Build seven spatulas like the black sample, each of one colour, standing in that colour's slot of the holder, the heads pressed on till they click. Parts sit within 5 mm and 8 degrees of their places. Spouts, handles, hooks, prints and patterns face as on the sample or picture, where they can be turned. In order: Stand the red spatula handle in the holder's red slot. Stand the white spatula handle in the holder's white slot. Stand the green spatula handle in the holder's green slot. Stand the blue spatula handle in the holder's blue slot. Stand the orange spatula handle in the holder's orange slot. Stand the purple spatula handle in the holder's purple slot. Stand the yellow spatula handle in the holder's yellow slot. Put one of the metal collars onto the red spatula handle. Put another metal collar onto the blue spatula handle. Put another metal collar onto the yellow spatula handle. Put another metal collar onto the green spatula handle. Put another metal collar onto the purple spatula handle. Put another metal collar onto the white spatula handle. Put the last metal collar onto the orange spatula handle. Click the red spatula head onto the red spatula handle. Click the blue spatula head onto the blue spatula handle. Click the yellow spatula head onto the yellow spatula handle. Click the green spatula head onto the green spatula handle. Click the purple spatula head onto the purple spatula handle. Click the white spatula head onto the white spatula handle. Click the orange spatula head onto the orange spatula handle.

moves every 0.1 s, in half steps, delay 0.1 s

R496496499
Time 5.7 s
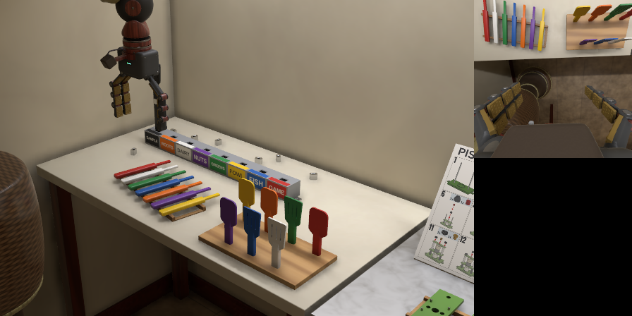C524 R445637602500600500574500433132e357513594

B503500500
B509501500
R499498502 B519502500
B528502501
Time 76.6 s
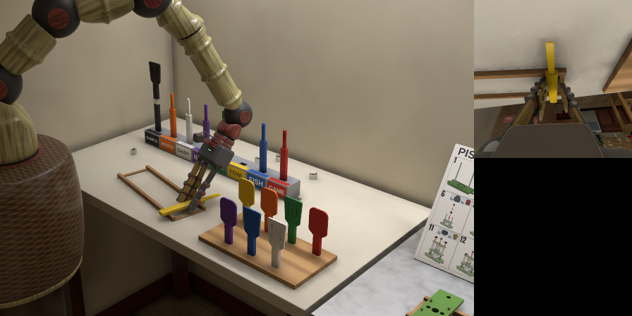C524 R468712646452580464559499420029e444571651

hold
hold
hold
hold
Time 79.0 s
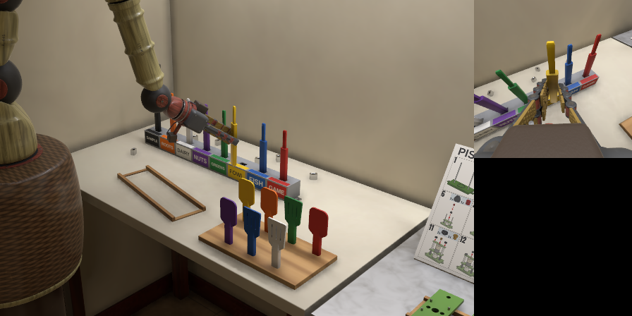C524 R496680686569558543548507413020e413543642

R523500531490456499500
R520506526494476500500
R514504518
R504500509
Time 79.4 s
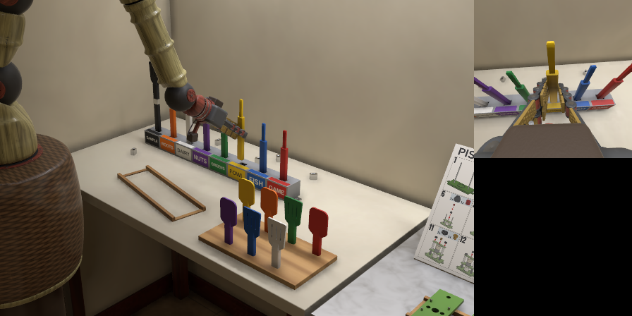C524 R501680693554560558573501432020e419545639

hold
hold
R498496499
hold
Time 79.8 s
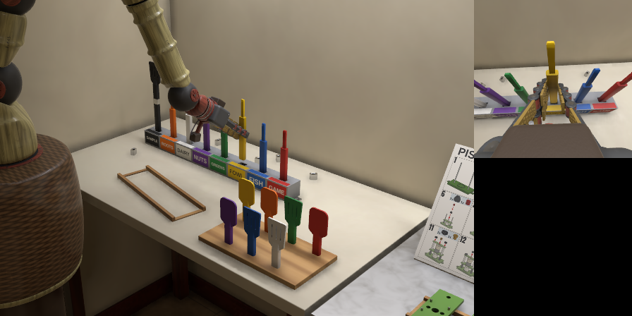C524 R502680695554560559573500432020e420545640

hold
R498506501
R499514504501500498500
R499520504
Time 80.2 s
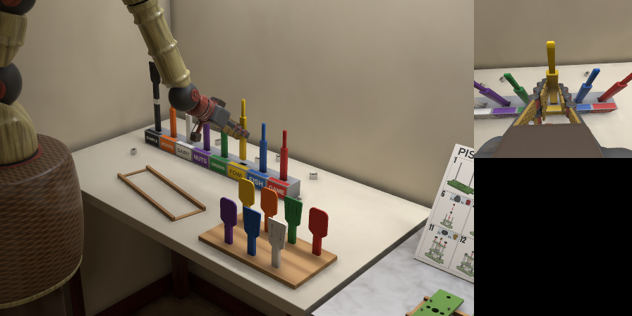C524 R502681695554560559573500432020e421547641

R498520501
R496526499
R496532499
R496536499
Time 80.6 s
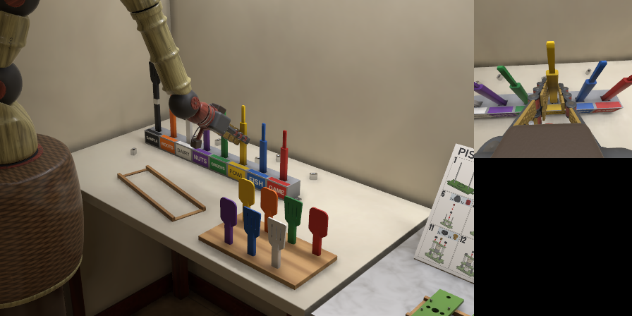C524 R503686695554560559573500432021e423550641

R496536499
R498524499
R498512499
hold
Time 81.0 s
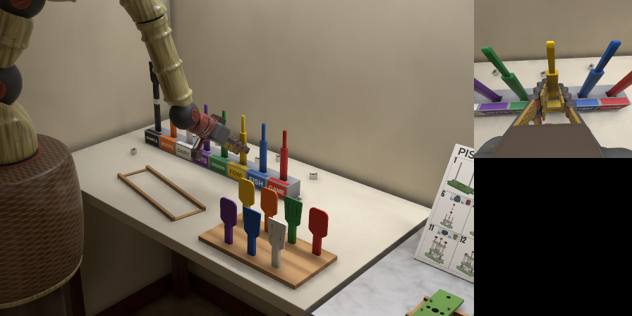C524 R503694695554560559574500432021e427556643

hold
R496500501498500499510
R496500501498500499507
hold
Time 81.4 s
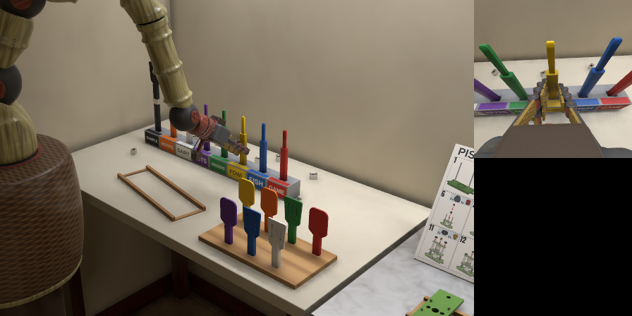C524 R503694695555560559573499432020e427556643

hold
Re514502504
R498494499
hold
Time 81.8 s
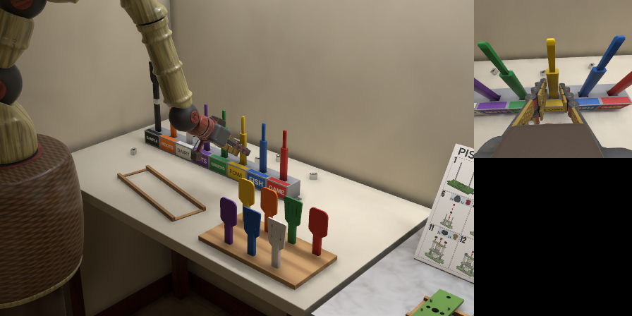C524 R503694695555560558573499432028e428556643

hold
hold
hold
hold
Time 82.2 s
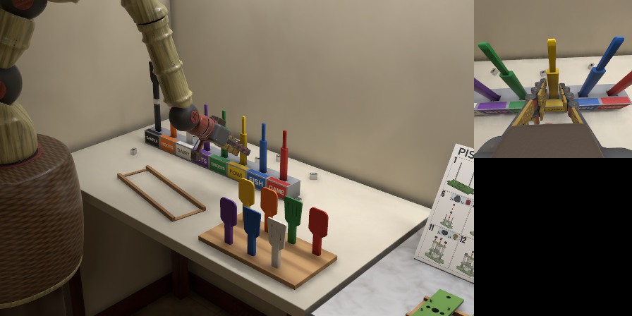C524 R503694695555560558573499432028e428556643

R495492496
R487484488
R476470475
R462450457501502496500
